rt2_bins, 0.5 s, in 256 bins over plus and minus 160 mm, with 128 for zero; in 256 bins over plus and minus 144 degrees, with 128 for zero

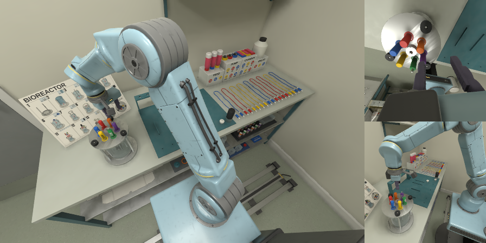R 511 247 261, 0 0 -100, 49 -87 0, 46. Base. Camera 8 151 711, 56 -28 -78, -45 -90 0

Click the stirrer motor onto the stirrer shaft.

0 108 40 111 128 128 128 62 128 128 128
